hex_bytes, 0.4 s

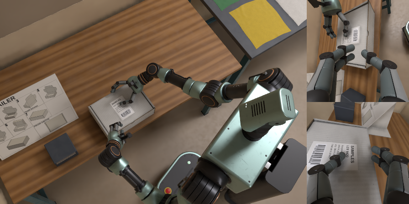R -84 1570 656, -77 51 -40, -56 -22 80, 58, tips 0 -37 145, 12 38 147, -12 39 146. L -65 1496 462, 13 70 70, 48 57 -67, 14, tips 0 16 145, 12 -15 147, -12 -14 147. Base. Camera 2476, 6 93 37, 100 -6 0

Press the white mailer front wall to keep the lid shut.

80D7FA7F78008008007128007E480380080080080080080085993089D8D9803881E3A800800800800800800800800800800800800
